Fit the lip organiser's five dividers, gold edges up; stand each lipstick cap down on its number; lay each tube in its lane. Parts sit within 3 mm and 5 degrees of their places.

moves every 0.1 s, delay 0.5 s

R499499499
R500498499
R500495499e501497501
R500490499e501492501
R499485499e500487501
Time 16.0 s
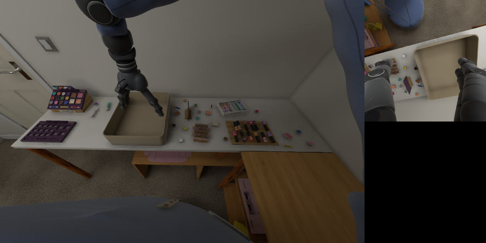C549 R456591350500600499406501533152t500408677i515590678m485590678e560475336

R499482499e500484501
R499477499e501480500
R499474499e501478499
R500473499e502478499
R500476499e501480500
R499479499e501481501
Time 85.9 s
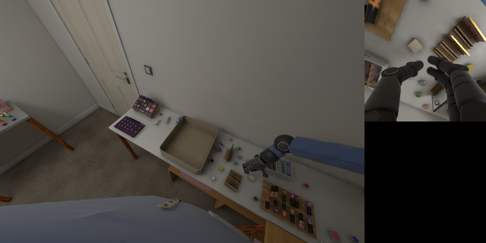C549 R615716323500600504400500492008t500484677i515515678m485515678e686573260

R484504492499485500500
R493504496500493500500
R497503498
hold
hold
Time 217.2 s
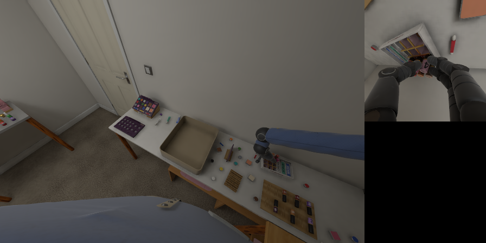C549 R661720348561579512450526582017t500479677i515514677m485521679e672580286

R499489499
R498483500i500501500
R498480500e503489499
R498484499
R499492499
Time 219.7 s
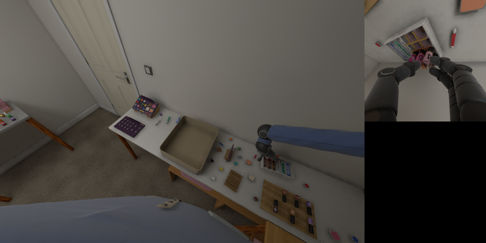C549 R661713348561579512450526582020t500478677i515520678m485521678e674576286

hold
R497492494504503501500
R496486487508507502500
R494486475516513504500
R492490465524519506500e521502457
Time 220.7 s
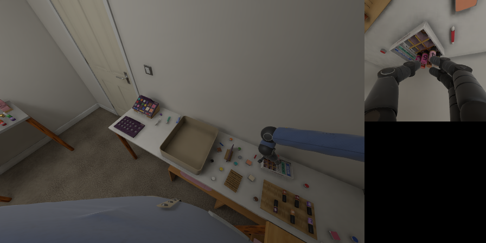C549 R659709341559579517461510592020t500478677i515521678m485521678e677575279

R493502475517513508500e512493449
R493502479514511507500e510489458
R493501481513510507500
R493501482512509508500e506480474
R495501483511509508500e506478484
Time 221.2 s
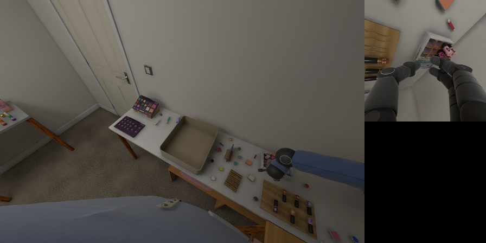C549 R655709321556577531505460591020t500478677i515521678m485521678e687577250

R495501484511508507500
R495502485511508507500
R496502484511508507500
R496502483511508507500e500503494
R496502482512509508500e499514485
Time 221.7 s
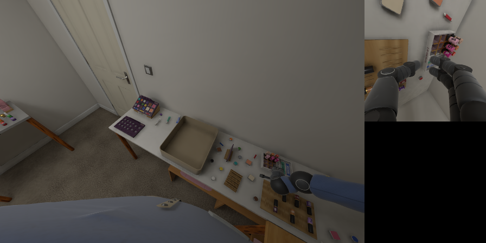C549 R652711311553576538529441576020t500478677i515521678m485521678e691574231

R496503480512510508500e499517480
R496504481512509508500e498518484
R495505479514511509500e497521486
R493507471519515514500e496523483
R492509463523519518500e495525478
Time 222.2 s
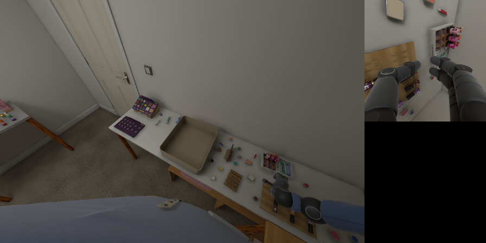C549 R650713302550575544548434558020t500478677i515521678m485521678e693570228

R492509458524520520500e495522476
R491510457524520522500e493522477
R491510460523519521500e496518480
R492509466520516520500
R493509475514512515500e495513483
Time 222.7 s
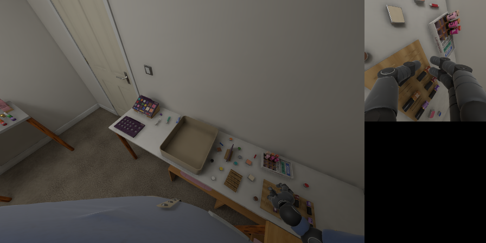C549 R648715290546572552572436526020t500478677i515521678m485521678e691579220

R494509483509508510500e496510482
R496508491505504505500e497507485
R498505496e498503490
R498503499e499501492
Re500498492
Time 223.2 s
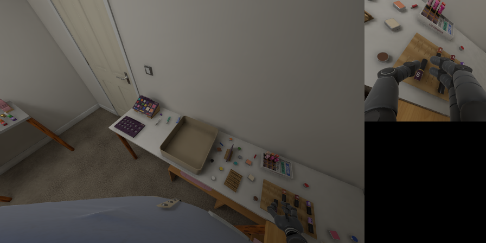C549 R644721272539566564592466479020t500478677i515521678m485521678e688589209

hold
hold
hold
hold
hold
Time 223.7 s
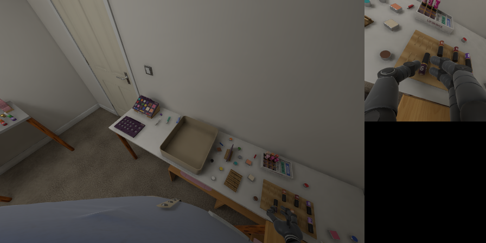C549 R643724268539564566592474472020t500478677i515521678m485521678e687594203

hold
hold
hold
R499503500
R499509500e498505497
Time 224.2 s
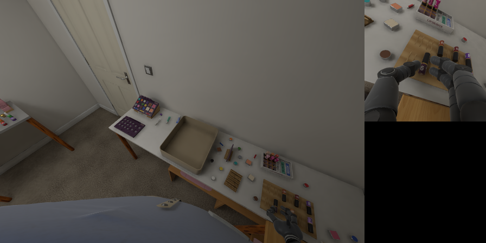C549 R643724268539565566592474472020t500478677i515521678m485521678e686594202

R499514501e496509494
R499516500500501500500e496510492
R499513500e496508493
R499507499e498503492
hold
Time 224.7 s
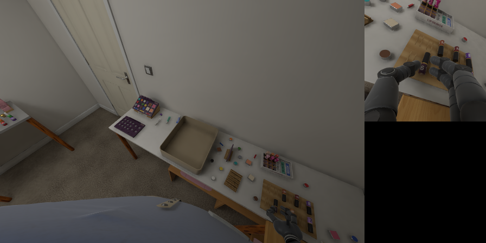C549 R643726269539564566592474472020t500478677i515521678m485521678e686594203

hold
Rm500499500
hold
hold
hold
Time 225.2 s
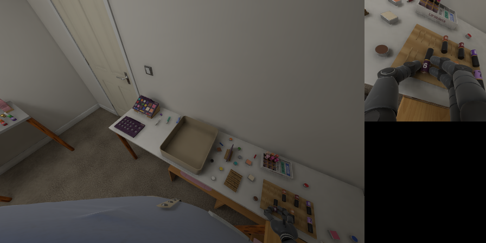C549 R643732269539564566592474471020t500479677i515521678m485521678e684599200

Rm500499500
Rt500505500i500496500
Rm500499500
Rt500505500i500496500m500500499e499500495
R499500499t500499500i500496500
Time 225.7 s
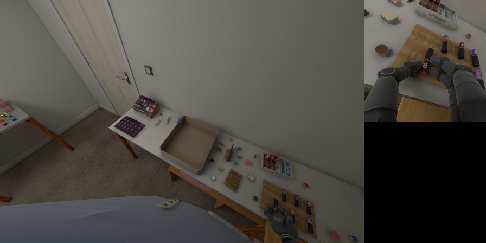C549 R643732269539564566592474471020t500479677i515521678m485521678e685599199

Rt500505498i500497499m500494498
Rt500512495i500492497m500488497
Rt500518492i500488495m500484495
Rt500516493i500489495m500484495
Ri500488495m500483494
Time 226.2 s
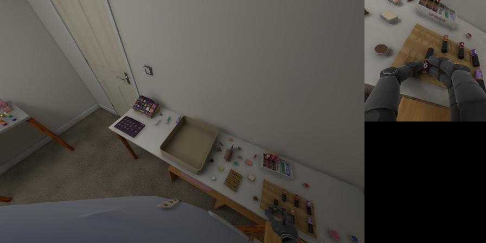C549 R643732269539564566592474471013t500483676i515517678m485521678e684599198

Re500498495
Rt500515493i500492497
Rt500514494m500482494e500497491
hold
Re499498491
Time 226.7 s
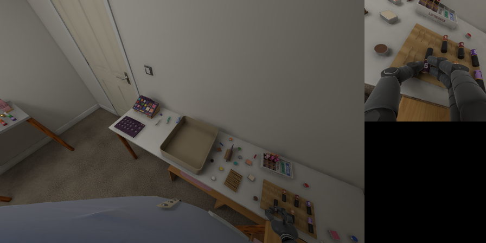C549 R644732269539564566592474471007t500486675i515512676m485520678e684599198

R499499499
R499498499
R500494500
R500488500m500480492
R500481501499499499500t500508497i500502502m500482494
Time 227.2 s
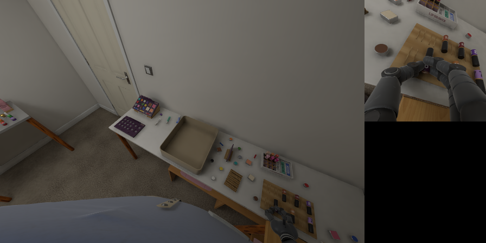C549 R643732269539564566592473471002t500488675i515504673m485521678e684599195

R500476504497496496500t500502499i500506503m500487495
R503475512493491490500
R507478521487484482500m500488496
R511480529483478477500t500506498i500501500m500488496
R513482531481476475500t500509497i500498499m500488496
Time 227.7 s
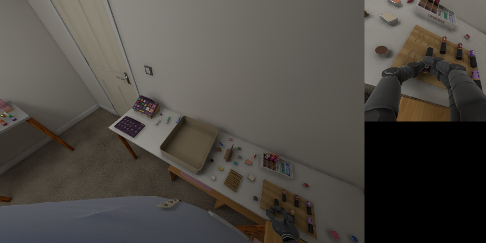C549 R643729269539565566592473471002t500488675i515504673m485521679e684597193

R512484531481475476500t500511496i500497499m500486495
R512486532480475476500t500513495i500496499m500485495
R513487532479474476500t500514494i500495498m500483493e506480507
R512488532480474477500t500515494i500495498m500481493e505483507
R513488533479473476500t500513494i500497499
